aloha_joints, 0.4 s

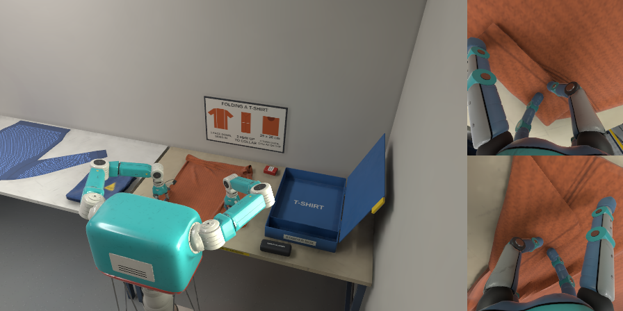R joints 85 48 -94 87 93 -68 -34, 511 -208 17, 1 -1 -100, 0 100 -1, 13, tips 0 -13 123, 91 0 113, 0 13 123, -93 0 111. L joints 75 49 -79 97 -97 78 -27, 473 199 16, 0 0 -100, -1 -100 0, 13, tips 0 13 123, 96 0 109, 0 -13 123, -93 0 111. Torso joints 400. Base. Camera -911 -691 1456, 77 26 -58, 31 -95 -1
[1.301, 0.863, -1.382, 1.691, -1.695, 1.356, -0.480, 0.10, 0.000, 0.013, 0.123, 0.096, 0.000, 0.109, 0.000, -0.013, 0.123, -0.093, 0.000, 0.111, 1.485, 0.829, -1.636, 1.519, 1.627, -1.185, -0.599, 0.10, 0.000, -0.013, 0.123, 0.091, 0.000, 0.113, 0.000, 0.013, 0.123, -0.093, 0.000, 0.111, 0.400, 0.000, 0.000, 0.000]

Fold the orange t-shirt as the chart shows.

[1.300, 0.862, -1.383, 1.691, -1.696, 1.356, -0.478, 0.11, 0.000, 0.014, 0.123, 0.096, 0.000, 0.108, 0.000, -0.014, 0.124, -0.097, 0.000, 0.108, 1.482, 0.830, -1.638, 1.523, 1.624, -1.183, -0.595, 0.11, 0.000, -0.013, 0.124, 0.095, 0.000, 0.109, 0.000, 0.013, 0.122, -0.096, 0.000, 0.108, 0.400, 0.000, 0.000, 0.000]
